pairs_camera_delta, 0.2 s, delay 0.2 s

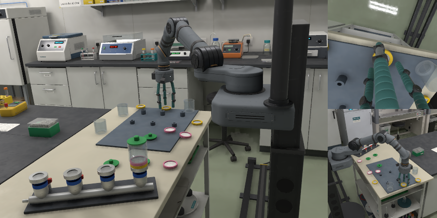R 13 -24 1766, 6 95 31, 80 -23 55, 67. Base. Camera 564, -6 -95 -31

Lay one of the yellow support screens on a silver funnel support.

position x=+0 y=+11 z=+3 rotation rx=-0.1 ry=+0.0 rz=+0.0 | base forward=+0 left=+0 turn_left=+0.0
